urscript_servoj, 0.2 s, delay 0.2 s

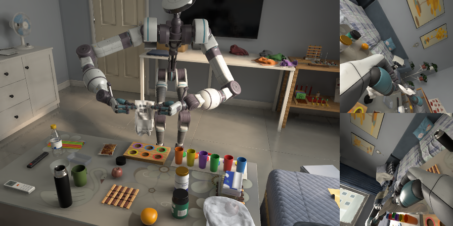R joints 68 71 -66 102 31 20 129, 718 -276 360, 18 98 -3, 97 -18 -17, 0, tips 20 48 154, 25 64 155, 9 56 79. L joints 65 28 -55 99 72 -12 67, 718 -159 361, -10 -100 2, -98 10 16, 0, tips 14 -51 152, 26 -63 155, 9 -56 79. Torso joints 347. Camera 2145 -167 967, -91 7 -41, 6 100 3
servoj([1.1892, 1.2411, -1.1449, 1.7718, 0.5495, 0.3504, 2.2585]) # right
rq_move(255) # right
set_thumb([0.020, 0.048, 0.154]) # right
set_index([0.025, 0.064, 0.155]) # right
set_middle([0.009, 0.056, 0.079]) # right
servoj([1.1311, 0.4885, -0.9652, 1.7341, 1.2641, -0.2102, 1.1739]) # left
rq_move(255) # left
set_thumb([0.014, -0.051, 0.152]) # left
set_index([0.026, -0.063, 0.155]) # left
set_middle([0.009, -0.056, 0.079]) # left
set_torso([0.347])

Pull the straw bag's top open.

servoj([1.1650, 1.2412, -1.1193, 1.7814, 0.5755, 0.3343, 2.2284]) # right
rq_move(254) # right
set_thumb([0.026, 0.086, 0.136]) # right
set_index([0.032, 0.028, 0.136]) # right
set_middle([0.009, 0.056, 0.078]) # right
servoj([1.0039, 0.4085, -0.8056, 1.7717, 0.9877, -0.3151, 1.3233]) # left
set_thumb([0.025, -0.083, 0.138]) # left
set_index([0.032, -0.030, 0.137]) # left
